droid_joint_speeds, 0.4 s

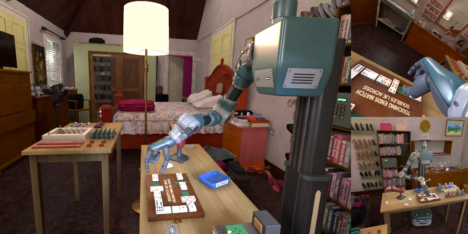R joints 15 35 -52 113 0 -56 59, 466 -33 886, 14 18 -97, 98 13 16, 22, tips 15 21 124, 15 72 126, 6 44 73, -10 40 66, -21 39 59. Torso joints 836. Base. Camera 411 699 1217, -2 -99 -17, -100 2 3

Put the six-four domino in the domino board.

[-0.04, 0.35, 0.09, 0.02, -0.17, -0.01, -0.07, 0.77, 0.000, 0.000, 0.000, 0.000, 0.000, 0.000, 0.000, 0.000, 0.000, 0.000, 0.000, 0.000, 0.000, 0.000, 0.000, 0.001, 0.000, 0.000, 0.000]
